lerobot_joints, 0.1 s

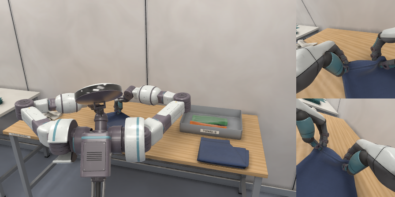R joints 132 39 -96 98 80 -47 34, 838 -11 860, -3 17 -98, 84 54 7, 5, tips 23 48 151, 30 74 154, 6 73 153. L joints -48 132 84 118 48 -78 116, 795 119 859, 22 -29 -93, -84 -54 -3, 5, tips 22 -47 151, 29 -71 154, 6 -74 154. Torso joints 253. Base. Camera -1068 -257 1799, 92 0 -40, -1 -100 -2
{"right_j1.pos": 132.2, "right_j2.pos": 39.1, "right_j3.pos": -95.6, "right_j4.pos": 97.9, "right_j5.pos": 79.8, "right_j6.pos": -46.9, "right_j7.pos": 34.5, "right_grip.pos": 4, "right_thumb_x.pos": 23.0, "right_thumb_y.pos": 48.1, "right_thumb_z.pos": 151.0, "right_index_x.pos": 29.9, "right_index_y.pos": 74.2, "right_index_z.pos": 153.9, "right_middle_x.pos": 6.2, "right_middle_y.pos": 73.2, "right_middle_z.pos": 153.3, "left_j1.pos": -47.7, "left_j2.pos": 132.4, "left_j3.pos": 83.6, "left_j4.pos": 117.8, "left_j5.pos": 48.2, "left_j6.pos": -78.4, "left_j7.pos": 115.5, "left_grip.pos": 4, "left_thumb_x.pos": 21.5, "left_thumb_y.pos": -47.1, "left_thumb_z.pos": 151.4, "left_index_x.pos": 29.5, "left_index_y.pos": -70.7, "left_index_z.pos": 153.7, "left_middle_x.pos": 6.0, "left_middle_y.pos": -74.3, "left_middle_z.pos": 153.7, "t1.pos": 252.8, "forward.pos": 0.0, "left.pos": 0.0, "turn_left.pos": 0.0}

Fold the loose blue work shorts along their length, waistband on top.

{"right_j1.pos": 132.8, "right_j2.pos": 39.6, "right_j3.pos": -95.1, "right_j4.pos": 98.4, "right_j5.pos": 80.4, "right_j6.pos": -47.7, "right_j7.pos": 34.3, "right_grip.pos": 0, "right_thumb_x.pos": 23.0, "right_thumb_y.pos": 56.3, "right_thumb_z.pos": 148.4, "right_index_x.pos": 29.4, "right_index_y.pos": 66.2, "right_index_z.pos": 151.8, "right_middle_x.pos": 6.4, "right_middle_y.pos": 70.1, "right_middle_z.pos": 151.9, "left_j1.pos": -46.4, "left_j2.pos": 132.5, "left_j3.pos": 83.9, "left_j4.pos": 118.3, "left_j5.pos": 49.7, "left_j6.pos": -79.3, "left_j7.pos": 115.4, "left_grip.pos": 1, "left_thumb_x.pos": 22.3, "left_thumb_y.pos": -49.1, "left_thumb_z.pos": 150.8, "left_index_x.pos": 29.2, "left_index_y.pos": -68.6, "left_index_z.pos": 152.7, "left_middle_x.pos": 6.1, "left_middle_y.pos": -74.3, "left_middle_z.pos": 153.7, "t1.pos": 252.8, "forward.pos": 0.0, "left.pos": 0.1, "turn_left.pos": 0.0}
